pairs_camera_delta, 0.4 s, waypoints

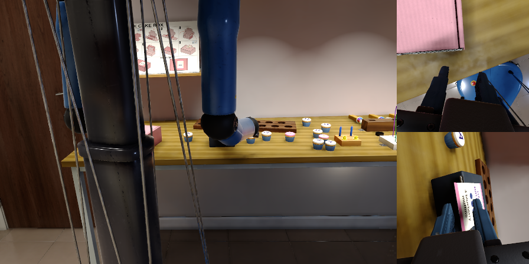R 112 4 1288, -35 10 93, -2 -99 10, 30. L -266 -34 1247, 20 84 51, 82 14 -55, 42. Base. Camera 493, -4 -95 -31

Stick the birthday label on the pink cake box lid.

R: position x=+0 y=+0 z=-1 grip=-30 | L: position x=+0 y=+0 z=-1 rotation rx=+0.0 ry=+0.0 rz=+0.0 | base forward=+0 left=+0 turn_left=+0.0
